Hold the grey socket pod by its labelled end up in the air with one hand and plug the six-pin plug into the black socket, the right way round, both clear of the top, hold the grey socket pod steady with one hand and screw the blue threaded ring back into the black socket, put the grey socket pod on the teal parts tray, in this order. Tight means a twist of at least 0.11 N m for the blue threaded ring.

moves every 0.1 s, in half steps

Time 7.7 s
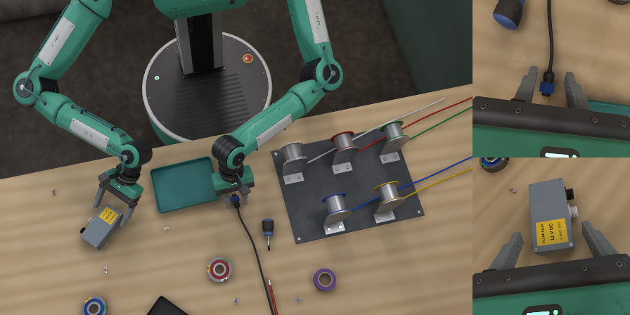C569 R418873341459567439417500556088e365840429 L510874350510590459403500477040e572834436

R493532491 L504530499500502500500
R494528492 L501524502
R495520494 L500520503
R496512495 L500514503
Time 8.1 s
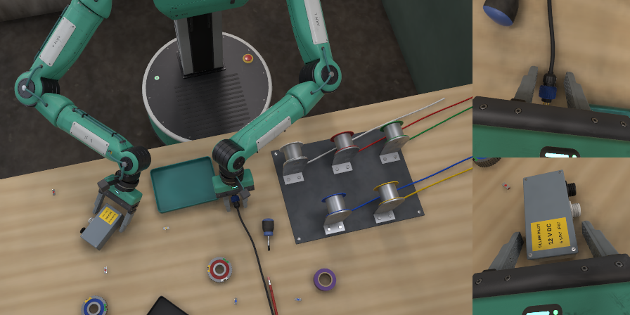C569 R417879339459567438417500556088e365842430 L510879349510591459403500478040e571837437

R499504498 L501506502
hold
hold
R502498503500500500460 L502500503500500500460
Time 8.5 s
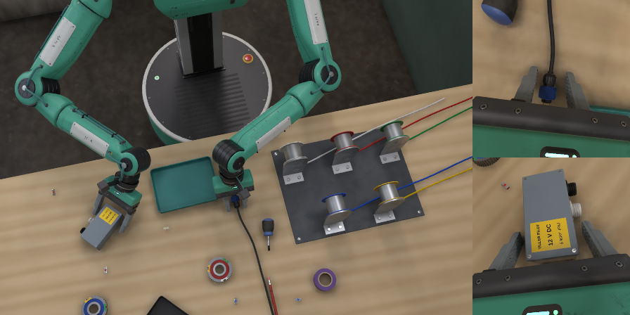C569 R417880339459567438417500556087e365842430 L510879349510591459403500478040e571837437

R502498503500500500460
R500498503500500500460
R500496503498500501460
R501492502498500501490
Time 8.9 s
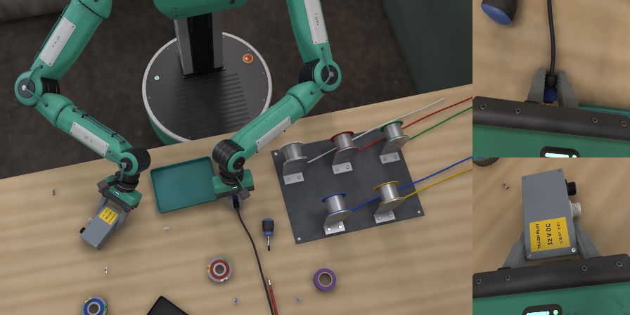C569 R417880339459567438417500556060e365842430 L510880349509591459403500478018e571837437

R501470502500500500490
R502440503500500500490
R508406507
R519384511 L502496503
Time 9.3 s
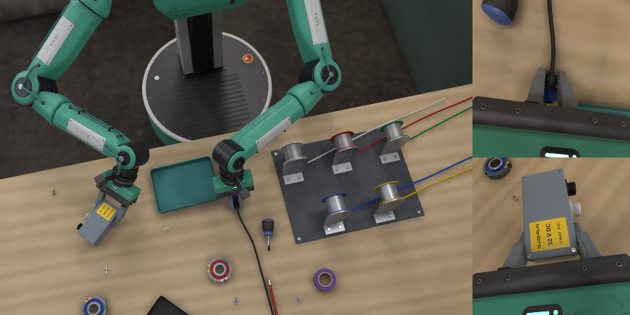C569 R418866340459567438417500556060e365839428 L510880349510591459403500478018e571837437

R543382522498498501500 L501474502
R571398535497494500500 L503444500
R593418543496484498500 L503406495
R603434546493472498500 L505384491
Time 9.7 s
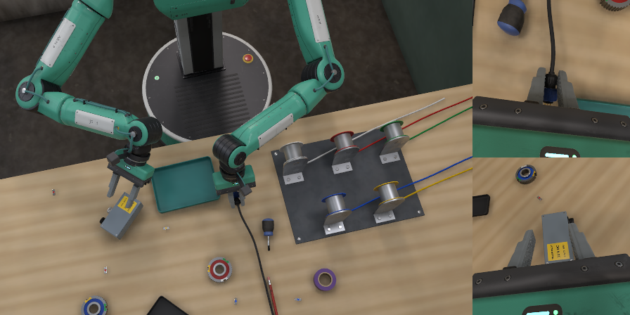C569 R433846347465566434412502548050e370835422 L511866348510591459403500478018e572832435

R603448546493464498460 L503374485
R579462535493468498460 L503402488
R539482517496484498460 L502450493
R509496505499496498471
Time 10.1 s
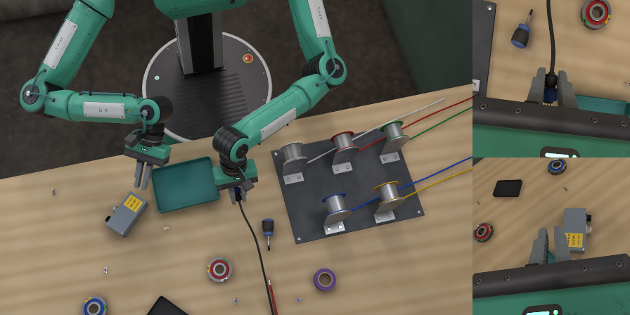C569 R446840353478563426406505532010e373834419 L511850346510591459403500478018e571822431

hold
hold
R502496503500500500540
R502496503500500500540
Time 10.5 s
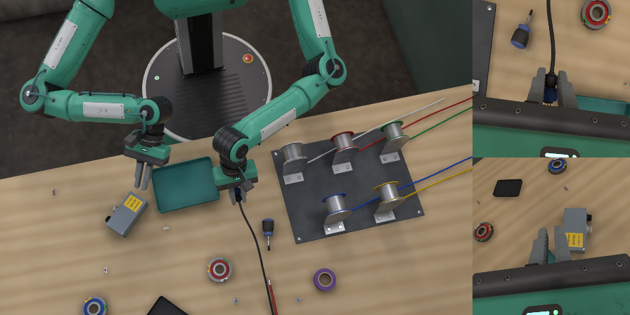C569 R446840353478564426405505532021e373834419 L511850346510591459403500478018e571822431

R501498502500500500540
R500498503500500500540
R500498503500500500538
hold
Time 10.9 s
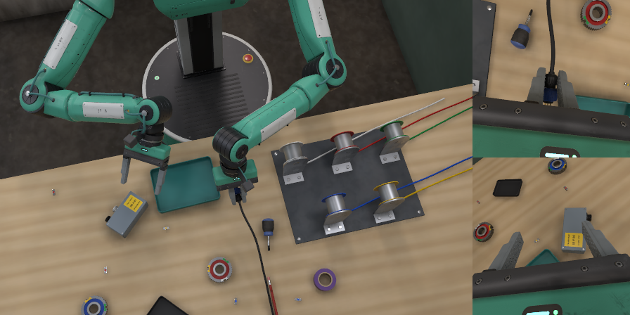C569 R446840353478564426405505532088e373834419 L511850346510591459403500478018e571822431

hold
R497510502500502500500
R491528502501506502500
R484550502502514503500
